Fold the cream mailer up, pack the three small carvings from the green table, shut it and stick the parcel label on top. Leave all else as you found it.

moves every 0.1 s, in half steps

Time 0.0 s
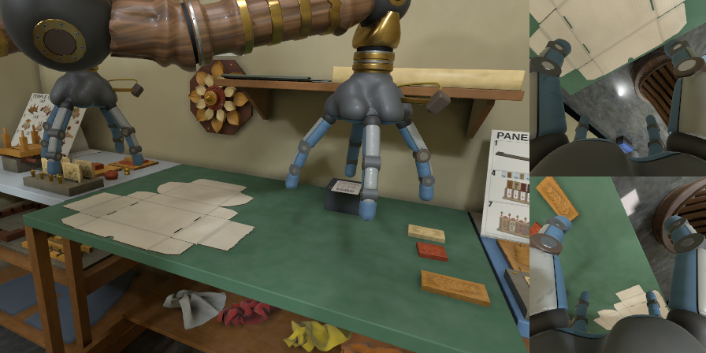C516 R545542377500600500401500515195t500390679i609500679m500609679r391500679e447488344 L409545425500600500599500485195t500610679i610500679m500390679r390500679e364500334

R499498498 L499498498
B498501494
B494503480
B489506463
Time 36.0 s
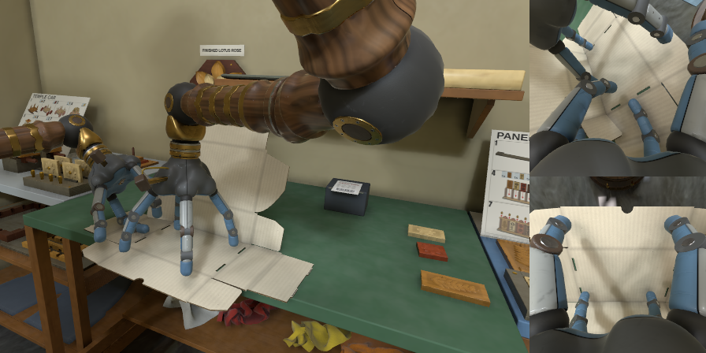C516 R464584401496600491469507595195t500390679i610500679m501610679r390500679e530502325 L441579423572563471462501407195t500638664i515500678m499385676r458503678e330535358

R504520501500498500500
R507512506502494501500
R508510508498492499500m499501500
R511508511496490501500
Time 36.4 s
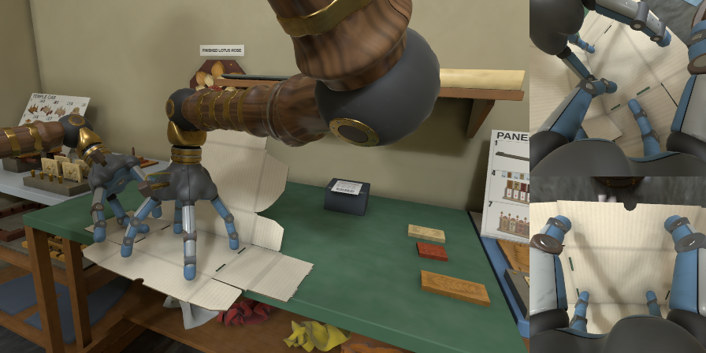C516 R465586402496600493466506594195t500390679i610500679m501608679r390499679e529502325 L441579423572563471462501407195t500638664i515500678m499385676r458502678e330535358

R509506511496490501500
R507500506498492499500m498501499r500503500
R500488492501498498500e508490502
R496476478507502496500
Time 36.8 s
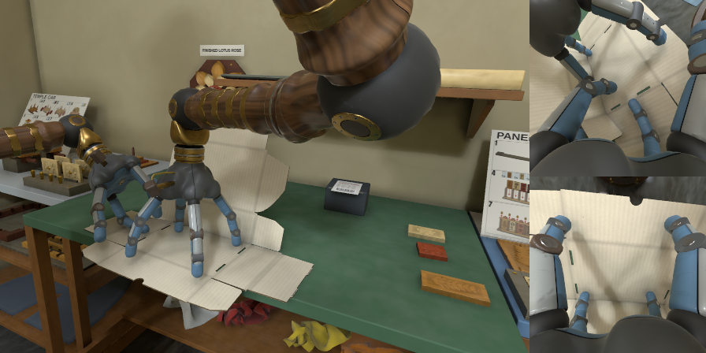C516 R466585403497600493461505592195t500390679i610500679m500610679r390501679e530500326 L441579423572563471462501407195t500638664i515500678m500385676r458503678e330535358

R492474462519502491500
R491480452529500487500r500499500
R489484449531500486500m501500500
R489484451531500486500
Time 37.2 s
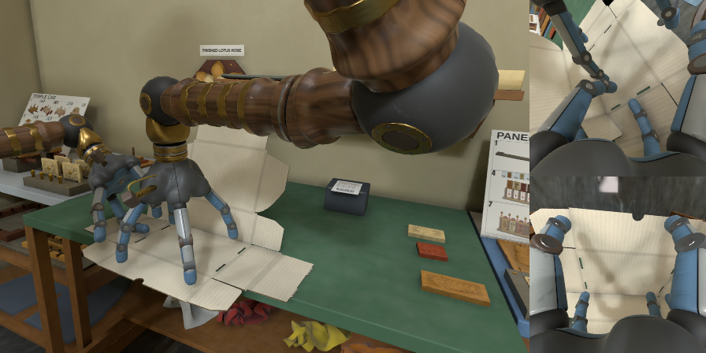C516 R465581395505599512462490592195t500390679i610500679m499610678r390500679e537502315 L441579423572563471462501407195t500638664i515500678m499385676r458502678e330535358

R488486453531500486500
R489486457529500487500
R493492473517500492500e509500484
hold
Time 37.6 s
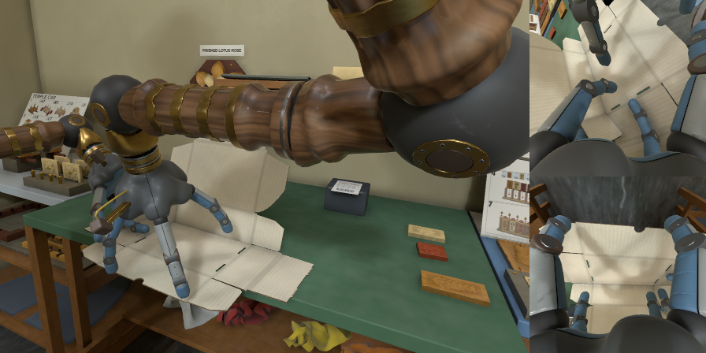C516 R463578387513594531461476589195t500390679i610500679m500610678r390500679e540504307 L441579423572563471462501407195t500638664i515500678m499385676r458502678e330535358

hold
hold
hold
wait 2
R498498499
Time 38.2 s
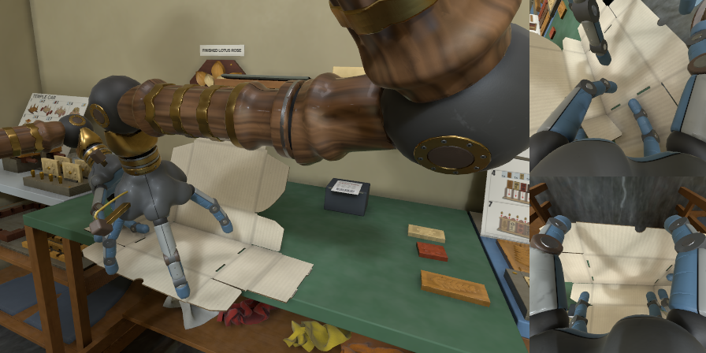C516 R463578387513594531461476589195t500390679i610500679m500610678r390500679e540503308 L441579423572563471462501407195t500638664i515500678m500385676r458503678e330535358

hold
hold
hold
R488514490510506494500
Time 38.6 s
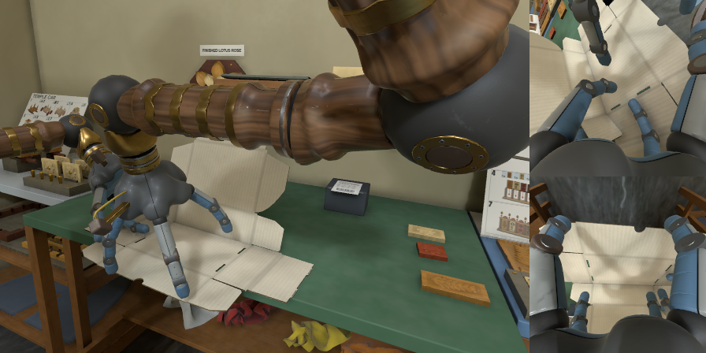C516 R463578387514594532461475589195t500390679i610500679m500610678r390500679e540504308 L441579423572563471462501407195t500638664i515500678m500385676r458503678e330535358

R479528486521512491500
R479536488527510487500
R490538497527506485500
R501528511519504491500
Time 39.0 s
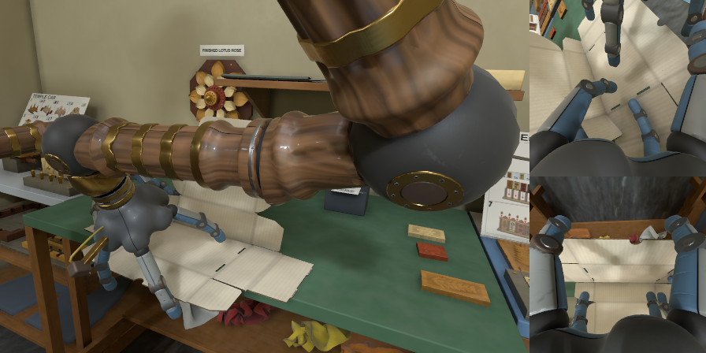C516 R460585386524586546464464586195t500390679i610500679m500610678r390500679e534510306 L441579423572563471462501407195t500638664i515500678m500385676r458502678e330535358

R509510521511502497500
R511482520
R508458515
R508444515e514478516
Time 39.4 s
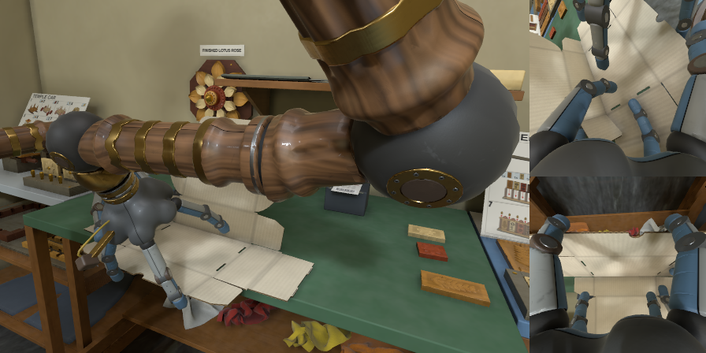C516 R462581390525583550464460585195t500388678i611498678m500610678r390500679e534510307 L441579423572563471462501407195t500638664i515500678m499384676r458503678e330535358

R513442520t500502500
R518446532498500501500i498503501
R523454544493500502500t500503501i497505502m500500501
R527466551490500506500t500504501i496506502
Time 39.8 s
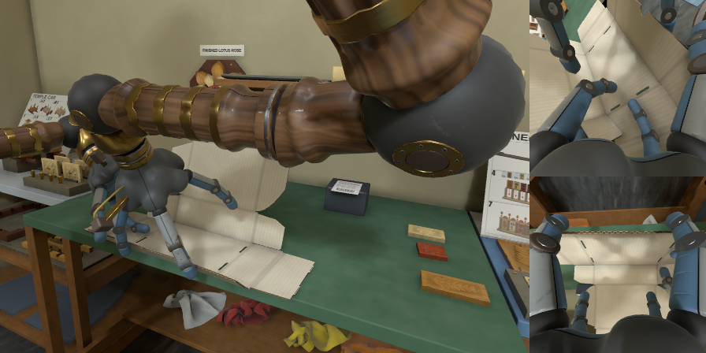C516 R465571397524585546464463586195t500388678i613498678m500611679r390500679e537505311 L441579423573563472463501407195t500638664i515500678m499384676r458502678e330535358

R529480554485500508500t500505502i495506502
R528490549485502508500
R524496542488502507500i495504502e500482523
R514500525493500504500i494503502e501486517
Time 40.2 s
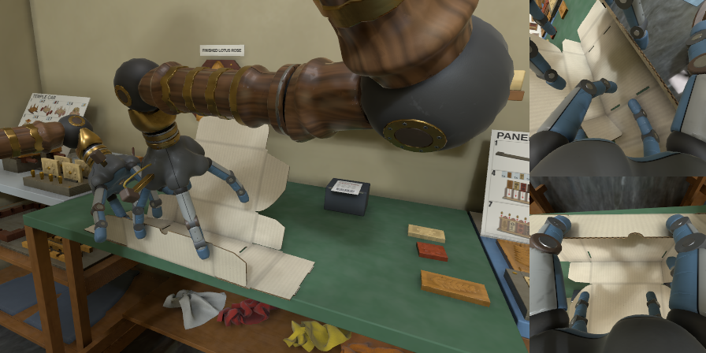C516 R470569406519591537466471589195t500390679i612500678m500610679r390500679e538501315 L441579423573563472463501407195t500638664i515500678m499384676r459502678e330535358

Rt500503501
hold
R502498501i494502502
Rt500502501i494502503 Lt500491506m501509503r492497501
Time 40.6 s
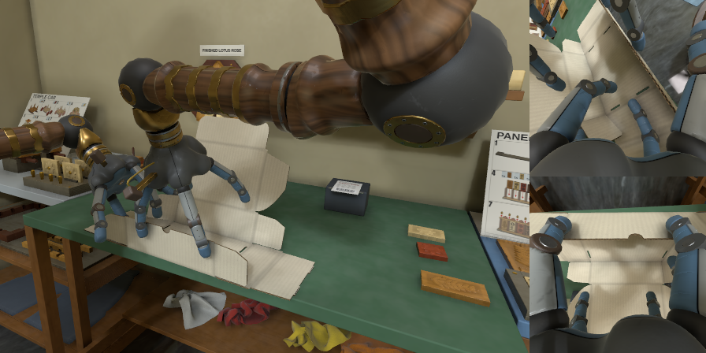C516 R470569407519591536466472590195t500391679i611501678m500610679r390500679e538500316 L441579423573563472463501407195t500637664i515500678m499384676r459502678e330535358

Ri493502503 Lt500475514m501506502r487496502
Lt500472514r486494502
Ri493501502 Lt500476510r484493504
Rt500501500 Lt500483504m501506502r484493503
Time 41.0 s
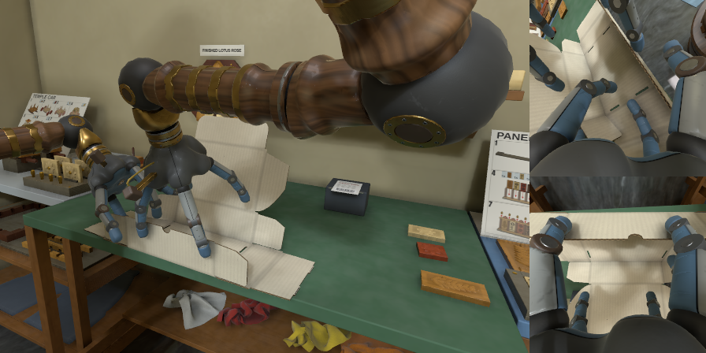C516 R470569407518591536466472590195t500391679i610501679m500610679r390500679e538500316 L441579423572563471463501407195t500605680i515500678m499384675r459500678e330535358

Ri493501502 Lt500486502r484493503
Lt500488501r484494503
Lt500487500
Rt500500501i493501502
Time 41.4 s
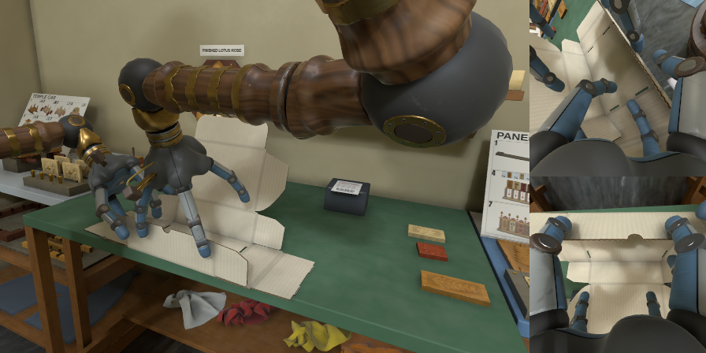C516 R470569407518591536466472590195t500391679i610501679m500610679r390500679e538500316 L441579423572563471463500407187t500590681i515500678m500384675r459499678e330535358

hold
Ri493500502
hold
Rt500500499
Ri493501503 Lt500479499m500509504r491501501
Lm500512504r487502502
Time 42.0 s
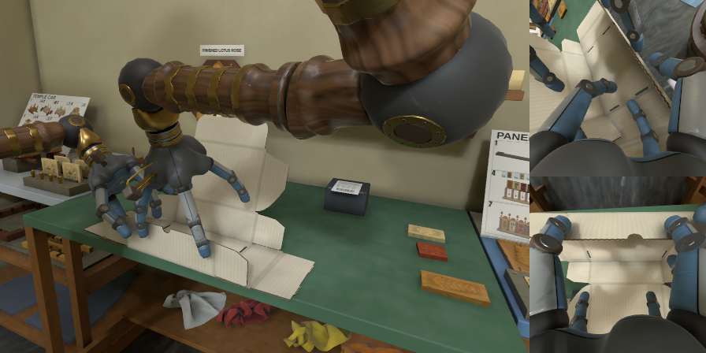C516 R470569407518591536466471590195t500390679i610500679m500610679r390500679e538500316 L441579423572563471463500407176t500579681i515500678m500384675r459500678e330535358

Lt500483498r486502503
Ri496501502 Lt500481496r484501504
Lt500478495
Ri503500499 Lt500476494m501508503r484499503
